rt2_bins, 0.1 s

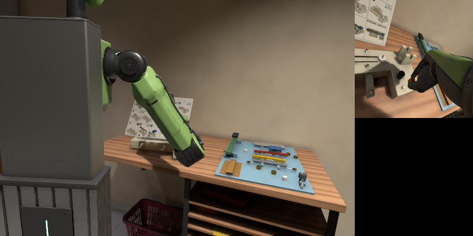R 370 -325 940, 6 -5 -100, 63 -77 7, 4, tips 15 33 124, 16 60 126, 6 44 67, -10 41 59. Base. Camera -659 -333 1235, 98 2 -20, 3 -100 4

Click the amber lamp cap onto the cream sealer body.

0 128 128 124 131 130 124 255 128 128 128 128 128 128 128 128 128 128 128 128 128 128 128
